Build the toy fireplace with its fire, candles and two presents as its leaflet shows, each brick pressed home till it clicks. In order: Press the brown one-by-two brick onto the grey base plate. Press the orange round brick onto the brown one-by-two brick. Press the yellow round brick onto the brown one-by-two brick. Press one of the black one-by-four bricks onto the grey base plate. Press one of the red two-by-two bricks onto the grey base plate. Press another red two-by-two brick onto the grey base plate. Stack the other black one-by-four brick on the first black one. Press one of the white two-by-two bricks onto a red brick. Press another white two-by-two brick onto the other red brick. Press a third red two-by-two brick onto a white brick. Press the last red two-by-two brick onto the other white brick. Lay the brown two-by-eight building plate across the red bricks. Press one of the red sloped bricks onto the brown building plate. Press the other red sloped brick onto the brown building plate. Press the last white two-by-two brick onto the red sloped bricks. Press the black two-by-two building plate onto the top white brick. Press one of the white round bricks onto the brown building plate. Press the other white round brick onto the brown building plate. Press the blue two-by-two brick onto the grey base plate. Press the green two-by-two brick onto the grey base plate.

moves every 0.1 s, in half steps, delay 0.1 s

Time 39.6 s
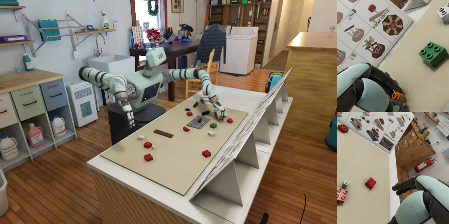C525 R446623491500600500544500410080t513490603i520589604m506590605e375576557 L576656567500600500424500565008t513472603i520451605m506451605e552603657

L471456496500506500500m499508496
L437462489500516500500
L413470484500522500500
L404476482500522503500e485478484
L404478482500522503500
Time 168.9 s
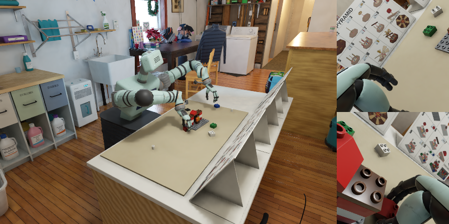C525 R521659538500600500550500413032t513516605i520561606m505561605e464594502 L569640607500600500429500570048t513491604i520431605m505430605e541595697

Rt500504500i500494500m500495500
Rt500502500i500494500m500495500
Rt500506499i500497499m500498499
Rt502520495i499492497m500493497
Rt503531489i498486495m499488495
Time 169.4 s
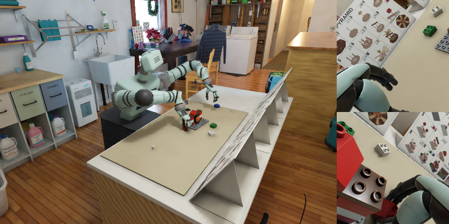C525 R521659538500600500550500413027t512518605i520557605m506558605e464594502 L569640607500600500429500570048t513491604i520431605m505430605e541595697

R498494499t504533487i498484495m499486494
R498474499t504533487i498482495m499484494
R499448502i498482494
R501424506m499484493
R505408514500498500500
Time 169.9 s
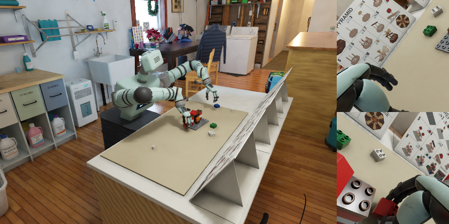C525 R522649538500600500550500413025t513519604i520557605m505558605e462588503 L569640607500600500429500570048t513491604i520431605m505430605e541595697

R514408528500492500500
R527416544500486500500e518474533
R540438564499476502500e536492539
R548464577499470502500e550508544
R550480581499468502500
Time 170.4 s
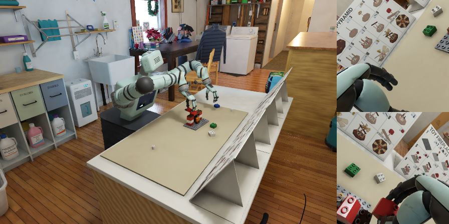C525 R531630552499600499564500423025t513519604i520557605m505557605e468581513 L569640607500600500429500570048t513491604i520431605m505430605e541596697

R545494575500470500500
R530516554501480498500
R516536529501490498500
R506540512
R500536503
